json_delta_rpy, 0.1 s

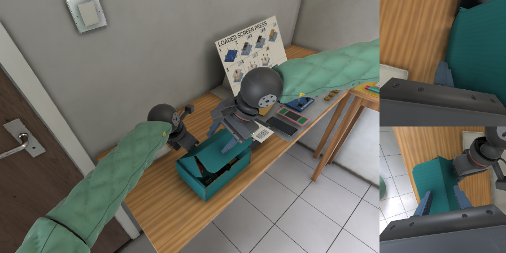R 804 12 189, 30 32 -90, 91 18 37, 53. L 916 45 73, 8 -41 -91, -98 -19 0, 0. Base. Camera 462 251 639, 67 -30 -68, -48 -87 -9

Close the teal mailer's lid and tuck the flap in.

{"right": {"position": {"x": -0.3, "y": 0.1, "z": -7.2}}, "left": {"position": {"x": -0.9, "y": 0.1, "z": -0.1}, "grip": 0.01}}
